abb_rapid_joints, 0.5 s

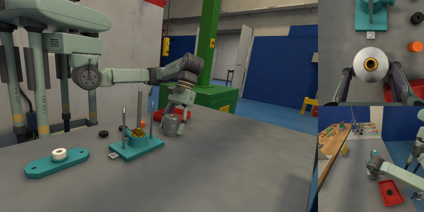R joints -65 90 76 108 68 93 58, 667 11 26, -8 -33 -94, -97 25 0, 58. Torso joints 605. Base. Camera 899 -559 273, -44 86 -27, 88 47 7
MoveAbsJ [-64.6,90.0,76.0,108.1,68.4,92.8,58.0], vmax, fine, tool0;
g_MoveTo 57.5;
Set_torso [604.7];
Set_base [0.0,0.0,0.0];

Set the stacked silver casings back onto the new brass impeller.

g_MoveTo 47.6;
Set_base [-0.1,0.0,0.0];
